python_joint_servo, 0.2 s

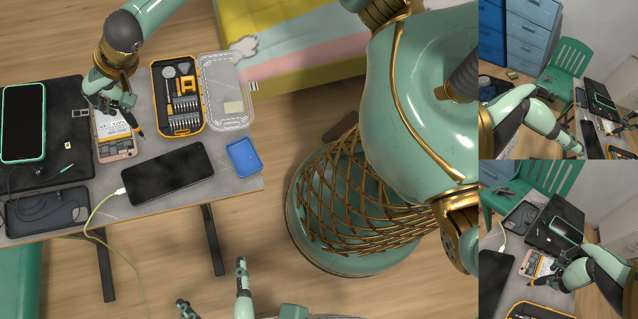R joints 121 21 42 64 -61 -56 53, 525 -165 104, -20 19 -96, 91 -32 -26, 10, tips 13 28 104, 20 51 105, 5 50 105. L joints 170 22 -14 120 -109 30 150, 425 166 212, 19 -87 -45, -88 -35 32, 81, tips 13 10 103, 18 -89 104, 3 -89 105. Torso joints 419. Camera 398 200 853, -7 -29 -95, -97 22 0
right.servo_j([2.112, 0.360, 0.736, 1.109, -1.061, -0.984, 0.920])
right.gripper.move(0.010)
right.move_thumb(0.013, 0.028, 0.104)
right.move_index(0.020, 0.051, 0.105)
right.move_middle(0.005, 0.050, 0.105)
left.servo_j([2.971, 0.377, -0.249, 2.090, -1.907, 0.527, 2.616])
left.gripper.move(0.081)
left.move_thumb(0.013, 0.010, 0.103)
left.move_index(0.018, -0.089, 0.104)
left.move_middle(0.003, -0.089, 0.105)
torso.move(0.419)

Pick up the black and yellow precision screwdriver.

right.servo_j([2.014, 0.151, 0.726, 0.801, -1.025, -1.180, 0.863])
right.gripper.move(0.009)
right.move_middle(0.005, 0.051, 0.105)
left.servo_j([2.970, 0.378, -0.250, 2.090, -1.908, 0.529, 2.617])
